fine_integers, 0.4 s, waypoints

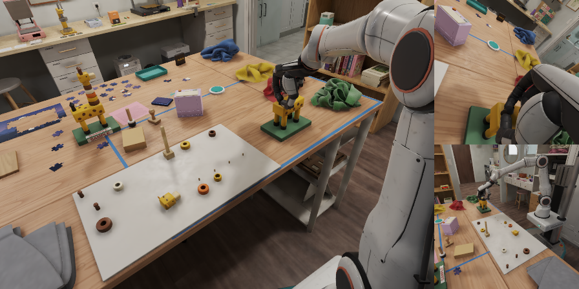R 616 -284 122, 7 -2 -100, 96 -28 7, 0, tips 24 50 153, 26 80 155, 9 64 89, -15 61 79, -31 59 72. Base. Camera 36 286 586, 69 -36 -63, -50 -86 -7
61641,-28373,12167,24687,18541,688,18,2423,5044,15296,2602,7978,15520,920,6406,8931,-1468,6095,7932,-3127,5942,7224,0,0,0

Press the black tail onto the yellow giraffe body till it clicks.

61621,-28269,12651,24744,18607,595,0,2563,6175,14933,2761,6953,15139,920,6373,8917,-1504,6147,7896,-3035,5896,7271,16,-1,0
